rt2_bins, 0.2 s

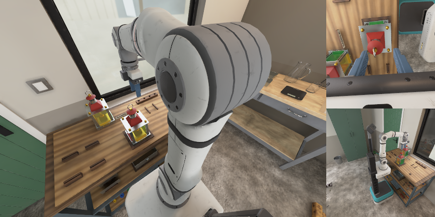R 436 -27 392, 0 0 -100, -100 -5 0, 50. Base. Camera -8 105 707, 60 -39 -70, -55 -83 0

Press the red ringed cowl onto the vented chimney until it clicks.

0 127 127 129 128 128 128 138 128 128 128
